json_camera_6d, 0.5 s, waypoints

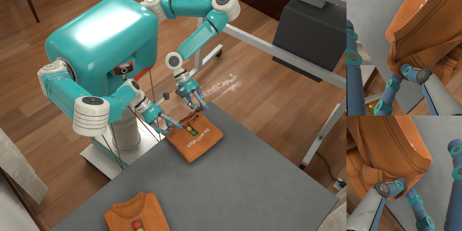R -19 53 1181, 67 66 34, -48 73 -48, 0, tips 0 -5 124, 75 0 122, 0 8 125, -75 0 122. L 104 -32 1235, 48 85 22, -82 52 -22, 0, tips 0 3 124, 83 0 119, 0 -9 126, -75 0 122. Base. Camera 1841, 0 -59 -81
{"right": {"position": [-0.019, 0.053, 1.181], "rotation": [0.567, -0.158, -0.808, -0.482, 0.732, -0.481], "gripper": 0.000, "thumb": [0.000, -0.005, 0.124], "index": [0.075, 0.000, 0.122], "middle": [0.000, 0.008, 0.125], "ring": [-0.075, 0.000, 0.122]}, "left": {"position": [0.104, -0.032, 1.235], "rotation": [0.305, 0.075, -0.950, -0.824, 0.520, -0.224], "gripper": 0.000, "thumb": [0.000, 0.003, 0.124], "index": [0.083, 0.000, 0.119], "middle": [0.000, -0.009, 0.126], "ring": [-0.075, 0.000, 0.122]}, "base": [0.000, 0.000, 0.000]}

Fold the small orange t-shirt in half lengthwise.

{"right": {"position": [0.010, 0.061, 1.134], "rotation": [0.521, -0.243, -0.818, -0.478, 0.712, -0.515], "gripper": 0.000, "thumb": [0.000, 0.015, 0.111], "index": [0.075, 0.000, 0.122], "middle": [0.000, -0.020, 0.105], "ring": [-0.075, 0.000, 0.122]}, "left": {"position": [0.130, -0.024, 1.191], "rotation": [0.278, -0.023, -0.960, -0.805, 0.540, -0.246], "gripper": 0.000, "thumb": [0.000, -0.016, 0.111], "index": [0.085, 0.000, 0.117], "middle": [0.000, 0.020, 0.105], "ring": [-0.075, 0.000, 0.122]}, "base": [0.000, 0.000, 0.000]}
